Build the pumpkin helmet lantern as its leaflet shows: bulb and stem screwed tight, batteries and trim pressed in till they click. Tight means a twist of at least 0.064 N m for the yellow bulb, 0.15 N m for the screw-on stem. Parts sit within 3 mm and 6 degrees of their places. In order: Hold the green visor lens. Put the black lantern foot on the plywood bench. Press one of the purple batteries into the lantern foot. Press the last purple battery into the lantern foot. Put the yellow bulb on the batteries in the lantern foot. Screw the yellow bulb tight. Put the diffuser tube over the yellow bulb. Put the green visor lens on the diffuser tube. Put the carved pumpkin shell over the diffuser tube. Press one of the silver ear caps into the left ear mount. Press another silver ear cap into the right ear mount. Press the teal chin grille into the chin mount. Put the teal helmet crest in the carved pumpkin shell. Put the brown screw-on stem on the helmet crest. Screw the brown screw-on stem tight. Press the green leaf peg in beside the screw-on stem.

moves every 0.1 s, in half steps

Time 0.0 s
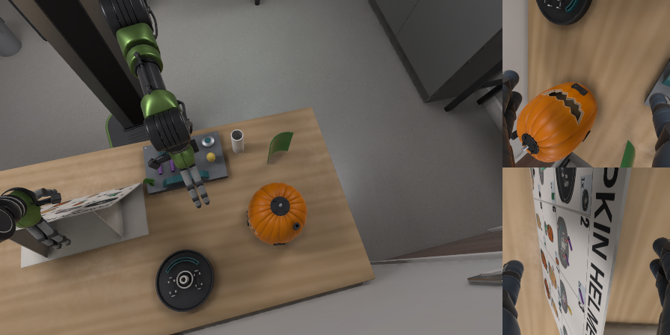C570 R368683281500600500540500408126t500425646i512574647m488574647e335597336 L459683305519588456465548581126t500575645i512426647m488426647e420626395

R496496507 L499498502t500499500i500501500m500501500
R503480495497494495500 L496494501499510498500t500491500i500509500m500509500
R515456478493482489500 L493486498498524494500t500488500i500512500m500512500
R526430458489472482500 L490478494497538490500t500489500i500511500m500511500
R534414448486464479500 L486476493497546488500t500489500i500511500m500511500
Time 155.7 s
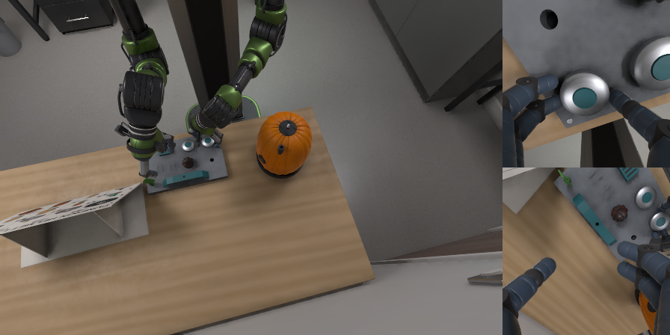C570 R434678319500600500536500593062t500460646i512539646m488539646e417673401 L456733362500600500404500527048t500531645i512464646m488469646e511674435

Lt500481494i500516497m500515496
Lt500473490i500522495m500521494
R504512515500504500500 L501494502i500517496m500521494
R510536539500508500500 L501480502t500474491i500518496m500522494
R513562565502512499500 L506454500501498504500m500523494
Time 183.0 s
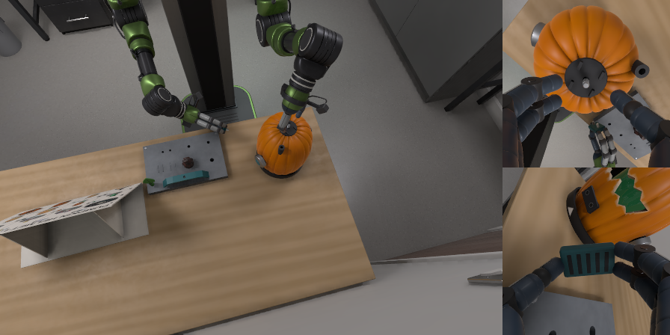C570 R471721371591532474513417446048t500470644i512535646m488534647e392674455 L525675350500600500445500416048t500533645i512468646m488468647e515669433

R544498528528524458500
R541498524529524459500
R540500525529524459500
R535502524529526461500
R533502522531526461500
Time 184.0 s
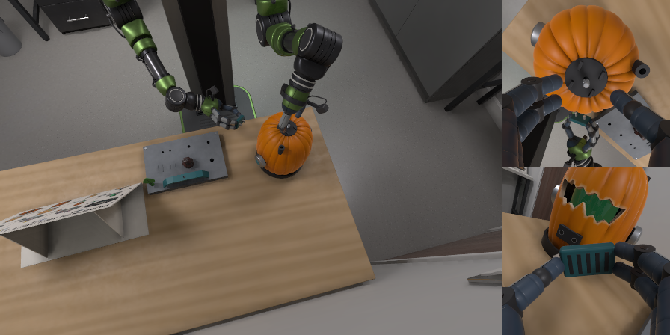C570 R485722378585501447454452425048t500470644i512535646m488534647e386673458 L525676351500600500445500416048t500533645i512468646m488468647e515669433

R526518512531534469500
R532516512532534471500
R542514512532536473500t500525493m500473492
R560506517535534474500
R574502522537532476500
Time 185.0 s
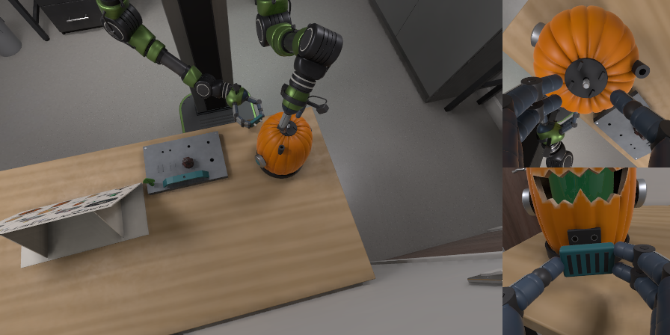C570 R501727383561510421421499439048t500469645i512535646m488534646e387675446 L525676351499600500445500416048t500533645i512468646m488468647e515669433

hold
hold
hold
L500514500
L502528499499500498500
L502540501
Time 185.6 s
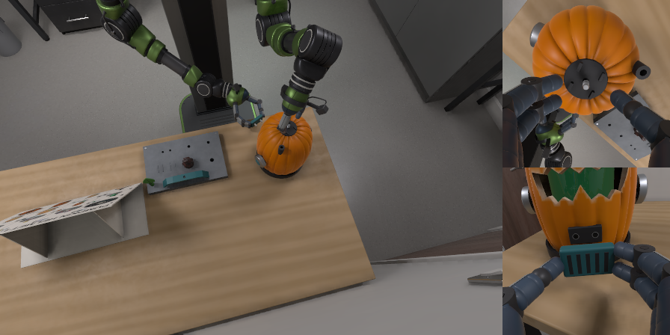C570 R501727383560511421421500439048t500469645i512535646m488534646e387675446 L525677350500600500445500416048t500533645i512468646m488468647e514669434

R500500500 L501540502
R512498489 L501534502
R523496476499502502500 L499528502
R531496467 L499522502
R531496467499502504500 L501518502
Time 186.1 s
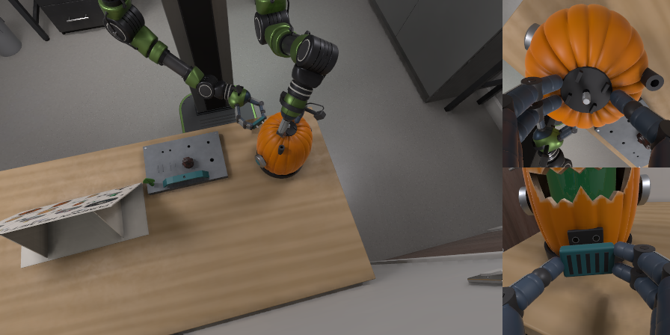C570 R503727380560511421420499440048t500469645i512535646m488534646e390675445 L526683350500600500445500416048t500533645i512468646m488468646e514670437

R527498470499502504500 L501518502
R523498476 L501520502t500500501
R518498481 Li500499501
R513498486
R509500487 Lt500500501
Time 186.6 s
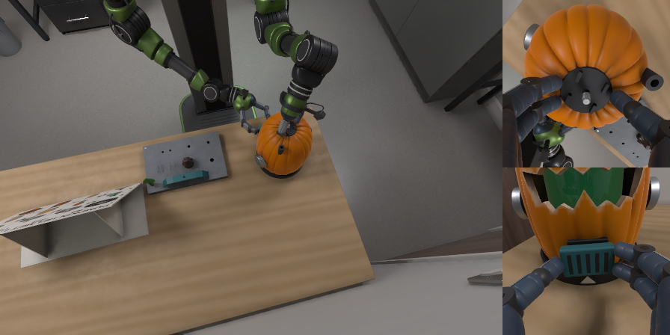C570 R507726376559511420420498440048t500469645i512535646m488534646e394675443 L526683350500600499445500416048t500533645i512468646m488467646e514670437

R508500490
R508500490 Lm500501502
R510500489
R511500487
R511500487 Li500499501
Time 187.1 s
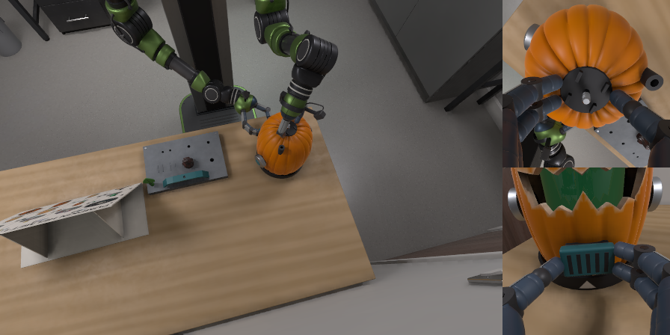C570 R509727374559511420420498440048t500469645i512535646m488534646e396675442 L526683350501600499445500416048t500533645i512468646m488467646e514670437

R510500489
R510500489
R512500489
R513500486
R514500484
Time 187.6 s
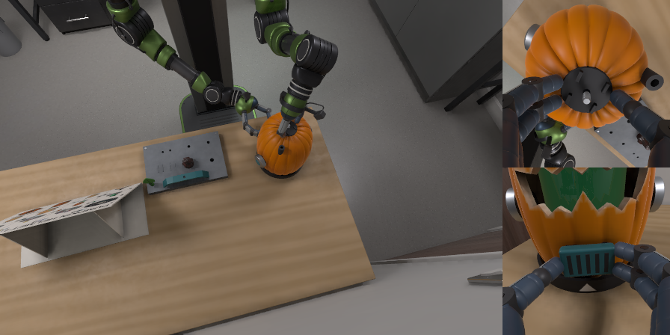C570 R509727373559511420420498440048t500469645i512534646m488534646e397675441 L526683350501600499445500416048t500533646i512469647m488468646e514670437

R516498481
hold
Rt500527491m500476495
Li500497500
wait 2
R507500494
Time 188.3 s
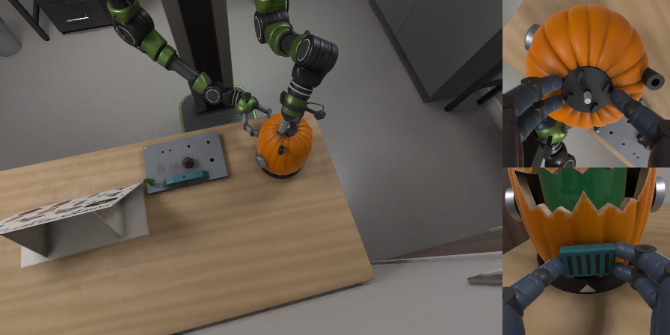C570 R510727372559512420420497441048t500470644i512535645m488534646e398675441 L526683350501600499445500416048t500534646i512468647m488469646e514670437

R501500502 Lt500499500
R496500507
R494500510 Lm500499502
R494500510
Li500499501
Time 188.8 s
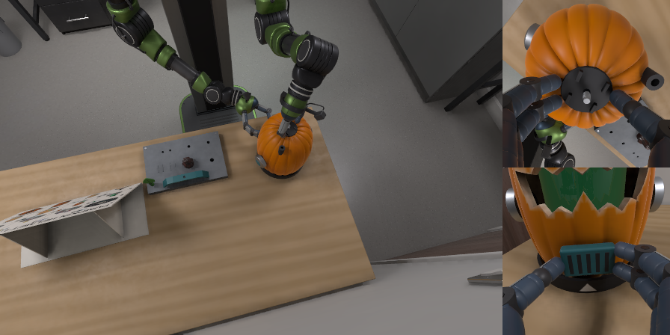C570 R509726373559511420419498441048t500470645i512535646m488534647e397675441 L526683350500600500445500416048t500533645i512467646m488468647e514670437

hold
Li500500501
hold
Lm500499501
Rt500520494i500486498m500481496
Rt500507498i500495499m500493499
Rt500499500i500501500m500501500 Li500501500
Rt500498500i500502500m500502500
Rt500497500i500503500m500503500 Lt500501500
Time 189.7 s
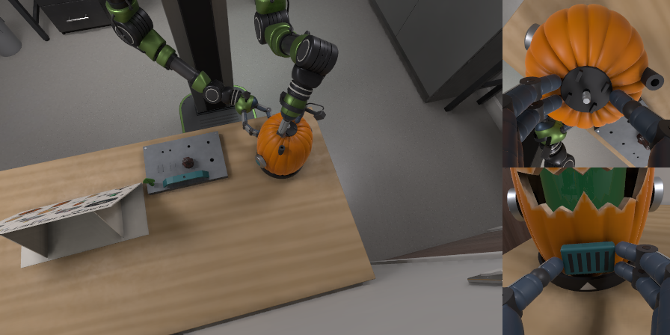C570 R509726374559511420420498440052t500468645i512537646m488537647e396675442 L526683350501600500445500416048t500533645i512467647m488468646e514670437

Rt500496500i500504500m500504500
Rt500493500i500504500
R500500500i500502501m500502500 L499520502i500501501
Rt500496501i500499501 Lt500500501
Li500502501
R499500502 L499518502
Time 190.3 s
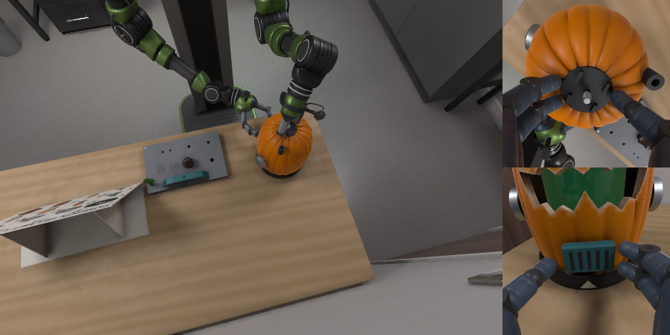C570 R509726374559511420420498440062t500460645i512540647m488540647e396675442 L526683350501600500445500416048t500533645i512467647m488468646e514670437

R489500513 L499502502
R478500528498500501500 L501482504
R464500544490498503500 L506452509498504499500m500498501
R456498555481494507500 L513426519496506491500
R458494552470490510500 L527432539493514481500i500499500m500500499
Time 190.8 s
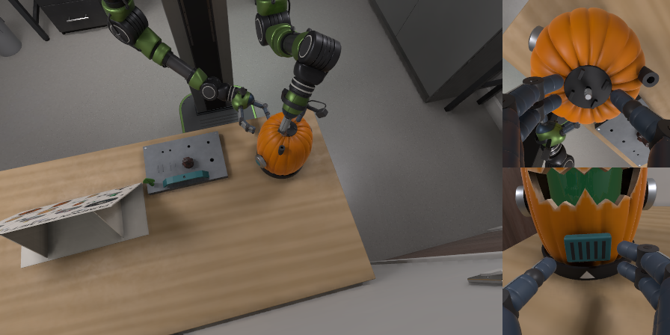C570 R505727379560510420420495440062t500460646i512539647m488540647e391675444 L527679351502600499444500417048t500534646i512469647m488467648e514669435

R463492541460486513500 L540458558491522471500i500499499
R472490528454484514500 L547494570493528465500t500500499m500501499
R478490518452484515500 L549518576496532460500
R481490513451484517500 L545534577500534459500
R482488511450484515500 L539542579504536460500
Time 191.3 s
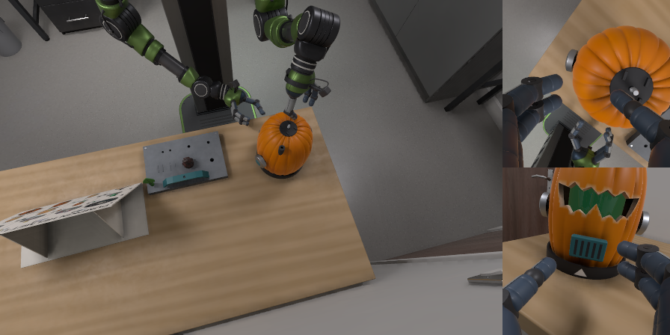C570 R499724385567494426428471437062t500460646i512539647m488540647e385675447 L535676363522597493432510427048t500533645i512468646m488468647e512672444

R484486510450484515500 L533548578508536461500
R486486508450484515500 L528550575511536462500
R487486507451484517500 L523552573515538463500
R489486507451484517500 L520554569518538464500
R489486507451484517500 L518554568520538466500
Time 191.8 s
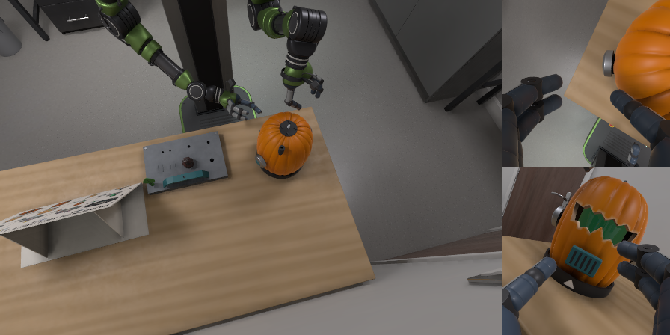C570 R497721386576479438439444444062t500460646i512539647m488540647e385674449 L541685376544590491422533447048t500533645i512468646m488468647e507675460

R491486504451484517500 L515554566521538468500
R493488504451484517500 L512550563521538470500
R493488504451484517500 L512550561523538471500
R495490503451484517500 L509548558523538471500
R494490502453484516500 L508546556526540473500
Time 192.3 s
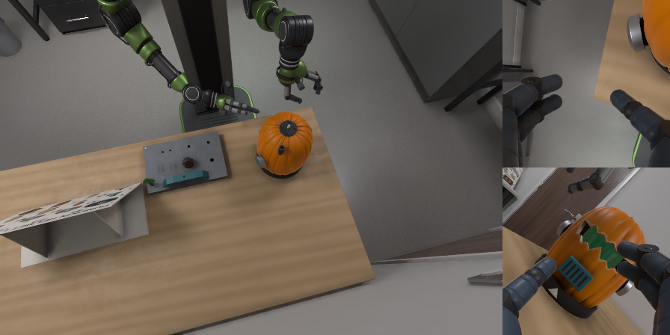C570 R496719387584470455451422460062t500460646i512539647m488540647e385674451 L545695388558581490421554473048t500533645i512468646m488468647e503675473

R494492502453484516500 L507544552526540475500
R494492500453484516500 L507542550526540475500
R493494498451484519500 L506542548527538476500
R495494495451484519500 L504540547529538476500
R495496495451484519500 L505538542529538476500
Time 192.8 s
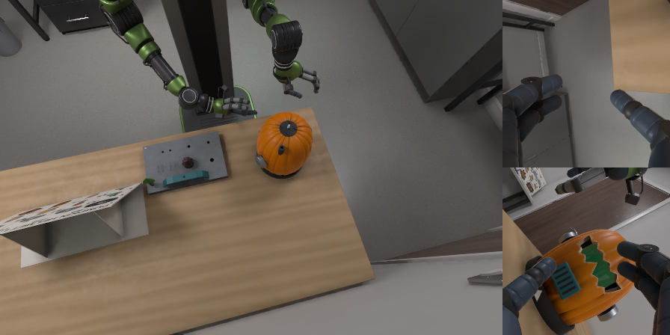C570 R495718387592469475464408483062t500460646i512539647m488540647e387674452 L546703397568572487428569503048t500533645i512468646m488468647e500674484

R495498495454484520500 L504536540529540478500
R492500494454482520500 L504532538529540478500
R492500492454482520500 L503532536529540478500
R492502492454482520500 L503530534529540478500
R491502490454482522500 L504528530530540480500
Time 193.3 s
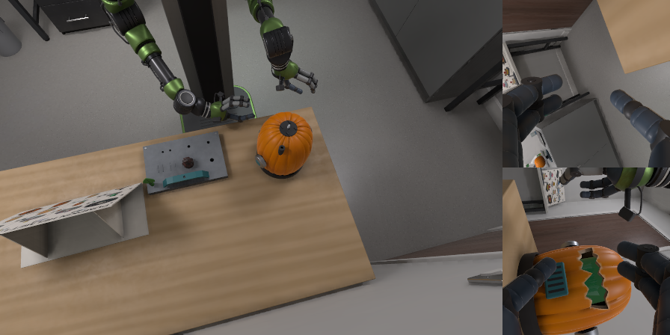C570 R494718387597476494477403509062t500460646i512539647m488540647e389674452 L547709404574564481444575535048t500533645i512468646m488468647e500672492

R489502488454482522500 L503526528530538480500
R489502488454480522500 L505526526530538480500
R486504487455480524500 L504524524530538480500
R486506485457480524500 L504522524532540479500
R485506483457480524500 L504520522532540479500
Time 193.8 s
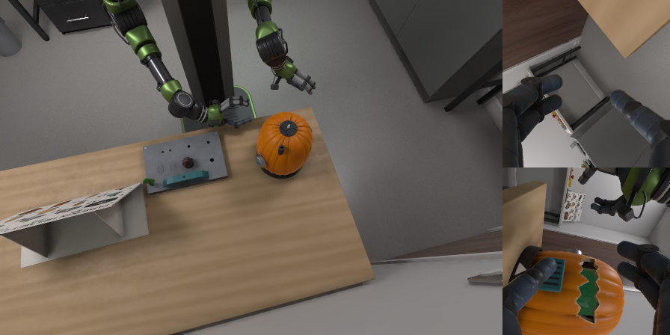C570 R492719385599492512488407535062t500460646i512539647m488540647e391675451 L548714408577559474466571561048t500533645i512468646m488468647e501670497

R483506482457480524500 L503518520532538481500
R483506482457478526500 L503518518532538481500
R480506480457478526500 L502516514532538481500
R480508480457478526500 L501514512532538479500
R477506477457478526500 L501514512534538479500
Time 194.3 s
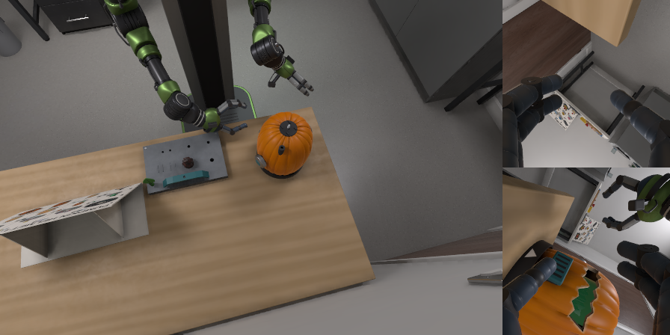C570 R489721381596513525495419559062t500460646i512539647m488540647e393675449 L549717411576556467492559580048t500533645i512468646m488468647e502669501

R477506477460476527500 L501512510534536479500
R475506476460476529500 L500512508534536479500
R475506474460476529500 L500508506534536479500
R472504472460476529500 L499508504534536479500
R472502470462476529500 L501506504534536479500
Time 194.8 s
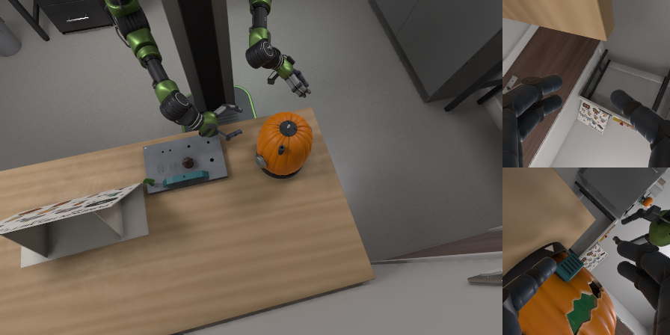C570 R484723377587537533497437578062t500460646i512539647m488540647e394675446 L549719412575553461520539590048t500533645i512468646m488468647e505668503

R470502471462476530500 L501506504534534479500
R467500469462476530500 L499504502534534479500
R465498468463476532500 L499502502535534476500
R464496466463476532500 L499502502535534476500
R462494464465476534500 L499500502537532476500
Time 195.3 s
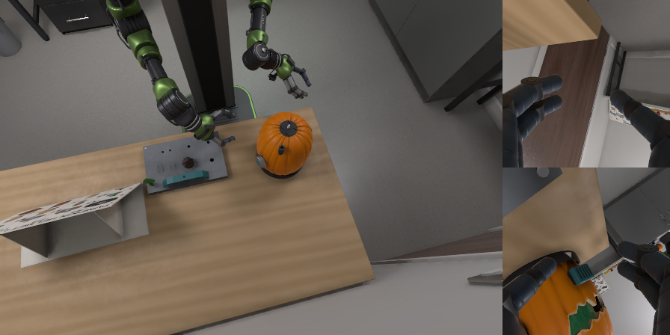C570 R478723370572561533495457590062t500460646i512539647m488540647e396675444 L549720412573552456544514589048t500533645i512468646m488468647e508668505

R460492465465476534500 L499498502537530476500
R459490463466476536500 L497498503537530476500
R456488460466476536500 L497496505537528476500
R454486458468476537500 L498496509537528476500
R450482457468476537500 L499494513539526473500
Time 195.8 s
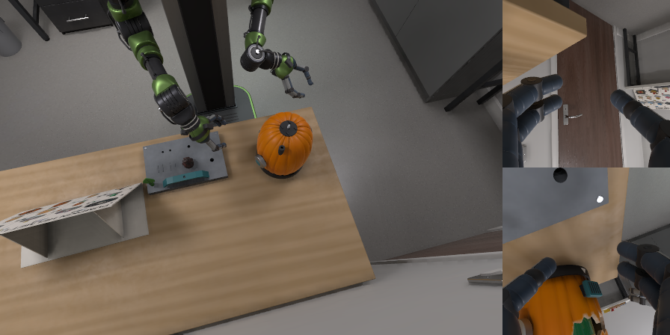C570 R470722363551582527487476596062t500460646i512539647m488540647e398675440 L549720413572553455560485578048t500533645i512468646m488468647e511667505

R446480458469478539500 L500494516540526473500
R441476455469480541500 L502494524541524475500
R436474455470482543500 L505494528539520475500
R430472452472484544500 L504496524530514482500
R423470452475486546500 L502496516
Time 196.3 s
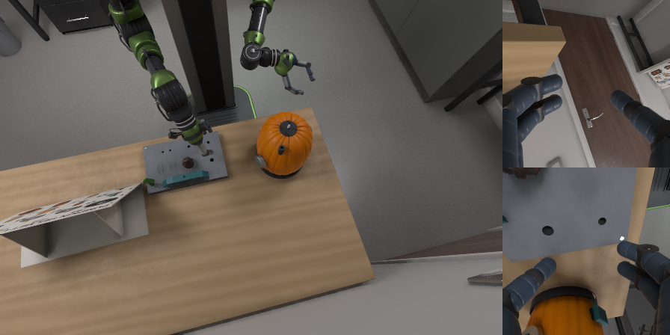C570 R458719354524596514479491597062t500460646i512539647m488540647e399675438 L549719417574552457566457561048t500533645i512468646m488468647e513666508

R419468453476490543500
R421470457480494540500
R441478470
R463486485492498519500
hold
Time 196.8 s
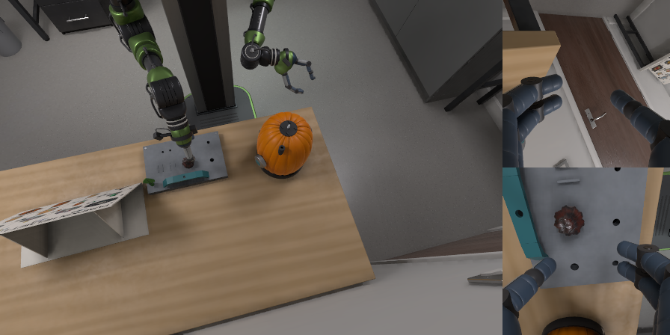C570 R445714346501600503476497597062t500460646i512539647m488540647e400675436 L550719418574552458566453558048t500533645i512468646m488468647e514665508

R494496500499500504500
hold
hold
hold
R499492502e500492500 L500492500e500492500
R499478502e500478500 L500478500e500478500
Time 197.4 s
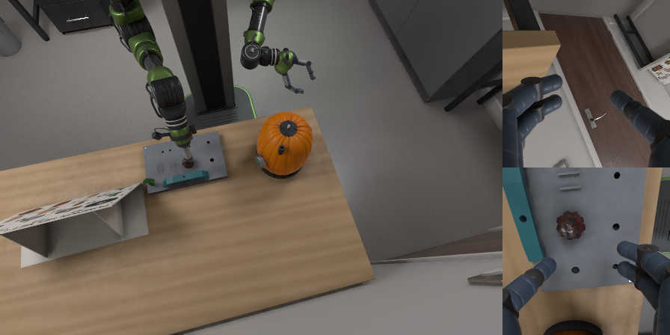C570 R444713346499600503476497597062t500460646i512539647m488540647e400675436 L550719418574552458566453558048t500533645i512468646m488468647e514665508

R498460501e500460500 L500460500e500460500
R498442501e500448500 L499442502e501446502
R499428502e501442498 L499426502e502438506
R501428502e501440498 L499428502e502438506
R501432502e500440500 L499432502e501440502
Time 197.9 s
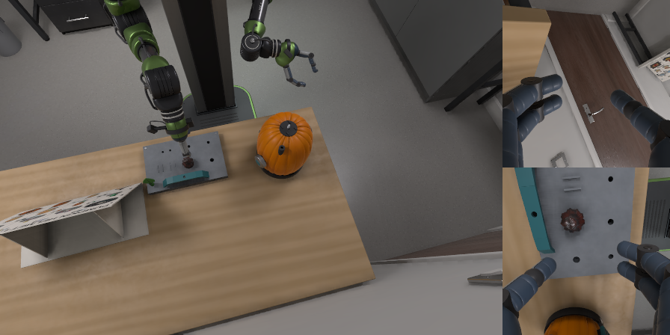C570 R444702346499600503476497597062t500460646i512539647m488540647e400666436 L550707418574552458566453558048t500533645i512468646m488468647e514656509

R501438502e500440500 L499440502e500440500
R498440501e500440500 L498440501e500440500
R498440501e500440500 L498440501e500440500
R498440501e500440500 L500438500e500440500
R499440502e501440502 L500440500e500440500
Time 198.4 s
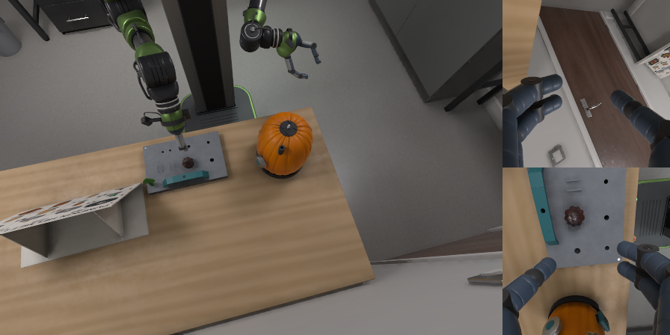C570 R444691346499600503476497597062t500460646i512539647m488540647e400655435 L550696417574552458566453558048t500533645i512468646m488468647e514645509

R499446502e499440502 L501446502e499440498
R499458502e499444504 L499458502e499446496
R501474502 L499474502
hold
hold
